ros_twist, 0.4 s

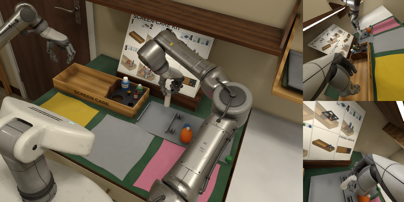R 675 -85 165, 0 0 -100, 71 -71 0, 16, tips 15 32 134, 26 65 136, 7 64 135, -12 47 60. L 621 411 190, -1 0 -100, -50 86 0, 35, tips 14 -25 134, 25 -76 135, 7 -76 135, -11 -43 71. Base. Camera -114 -281 800, 72 24 -65, 39 -92 9

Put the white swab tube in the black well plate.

right_twist: {linear: {x: -0.027, y: 0.151, z: 0.008}, angular: {x: 0.00, y: 0.00, z: 0.00}}
right_gripper: {position: 0.002}
right_thumb: {thumb_x: 0.000, thumb_y: 0.000, thumb_z: 0.000}
right_index: {index_x: 0.000, index_y: 0.000, index_z: 0.000}
right_middle: {middle_x: 0.000, middle_y: 0.000, middle_z: 0.000}
right_ring: {ring_x: 0.000, ring_y: 0.000, ring_z: 0.000}
left_twist: {linear: {x: 0.000, y: 0.000, z: 0.000}, angular: {x: 0.00, y: 0.00, z: 0.00}}
left_gripper: {position: 0.035}
left_thumb: {thumb_x: 0.000, thumb_y: 0.000, thumb_z: 0.000}
left_index: {index_x: 0.000, index_y: 0.000, index_z: 0.000}
left_middle: {middle_x: 0.000, middle_y: 0.000, middle_z: 0.000}
left_ring: {ring_x: 0.000, ring_y: 0.000, ring_z: 0.000}
cmd_vel: {linear: {x: 0.000, y: 0.000}, angular: {z: 0.000}}
